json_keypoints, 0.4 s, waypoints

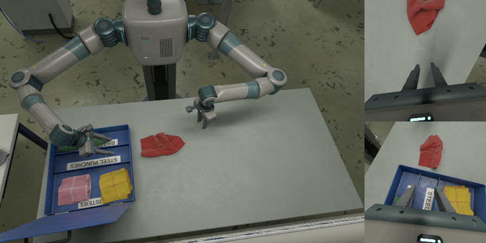R 561 -277 999, -9 49 -86, 99 16 -2, 62. L 470 200 982, 3 2 -100, -92 -40 -4, 38. Base. Camera 980 -5 2045, -45 8 -89, 11 99 4
{"right": {"points": [571.9, -336.6, 1102.6, 520.1, -283.8, 999.6, 601.2, -270.9, 998.2]}, "left": {"points": [466.9, 196.7, 1101.8, 443.9, 188.0, 980.8, 496.7, 211.0, 982.9]}, "base": [0.0, 0.0, 0.000]}

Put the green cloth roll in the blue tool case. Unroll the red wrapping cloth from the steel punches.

{"right": {"points": [530.4, -247.9, 1113.7, 493.7, -214.9, 999.1, 561.7, -211.4, 998.6]}, "left": {"points": [456.2, 132.9, 1101.4, 443.9, 121.7, 979.6, 483.1, 158.0, 984.1]}, "base": [0.1, -0.4, 0.000]}
